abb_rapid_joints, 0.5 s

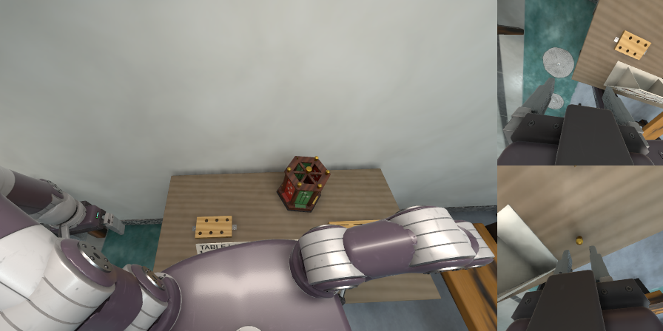R joints 96 61 52 95 0 -29 -68, 41 -362 82, 0 -1 -100, -47 -88 0, 36. L joints 38 6 24 124 0 27 -38, 277 360 407, -1 -1 -100, 0 -100 1, 94. Torso joints 955. Base. Camera 10 -16 1019, 55 -12 -83, -21 -98 0
T_ROB_R: MoveAbsJ [96.1,61.3,51.9,95.3,0.0,-28.8,-67.8], vmax, fine, tool0;
T_ROB_R: g_MoveTo 36.1;
T_ROB_L: MoveAbsJ [38.4,6.1,23.6,123.5,0.0,27.3,-38.4], vmax, fine, tool0;
T_ROB_L: g_MoveTo 94.0;
Set_torso [954.6];
Set_base [0.0,0.0,0.0];

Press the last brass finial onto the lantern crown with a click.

T_ROB_R: MoveAbsJ [96.1,66.6,51.5,90.2,0.0,-28.7,-67.8], vmax, fine, tool0;
T_ROB_L: MoveAbsJ [38.3,6.1,23.6,123.5,0.0,27.3,-38.3], vmax, fine, tool0;
Set_base [0.0,0.1,0.0];
